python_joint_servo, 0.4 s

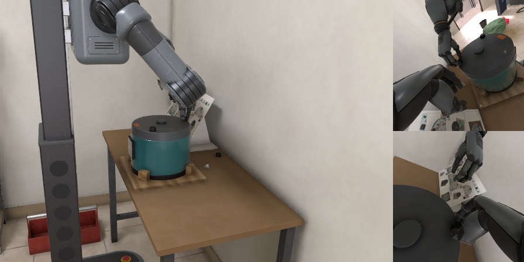R joints 33 36 -77 116 18 -54 38, 397 72 238, -1 0 -100, 58 81 0, 17, tips 17 30 123, 25 63 124, 6 65 125, -14 43 56. L joints 56 91 -88 123 117 -30 -63, 409 248 273, 0 0 -100, -17 99 0, 29, tips 17 -24 123, 26 -70 125, 6 -69 124, -13 -40 67. Torso joints 837. Base. Camera -116 -1300 682, 36 87 -33, 93 -37 5
right.servo_j([0.584, 0.627, -1.348, 2.019, 0.314, -0.949, 0.659])
right.gripper.move(0.017)
right.move_thumb(0.017, 0.030, 0.123)
right.move_index(0.025, 0.063, 0.124)
right.move_middle(0.006, 0.065, 0.125)
right.move_ring(-0.014, 0.043, 0.056)
left.servo_j([0.980, 1.592, -1.535, 2.145, 2.041, -0.531, -1.097])
left.gripper.move(0.029)
left.move_thumb(0.017, -0.024, 0.123)
left.move_index(0.026, -0.070, 0.125)
left.move_middle(0.006, -0.069, 0.124)
left.move_ring(-0.013, -0.040, 0.067)
torso.move(0.837)
base.move(0.000, 0.000, 0.000)

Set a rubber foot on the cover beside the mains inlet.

right.servo_j([0.335, 0.308, -1.271, 1.878, -0.216, -1.480, 1.307])
right.gripper.move(0.003)
right.move_thumb(0.020, 0.049, 0.117)
right.move_index(0.024, 0.053, 0.122)
right.move_middle(0.006, 0.054, 0.121)
right.move_ring(-0.013, 0.043, 0.056)
left.servo_j([0.981, 1.593, -1.534, 2.145, 2.042, -0.534, -1.097])
left.move_index(0.026, -0.069, 0.125)
torso.move(0.836)
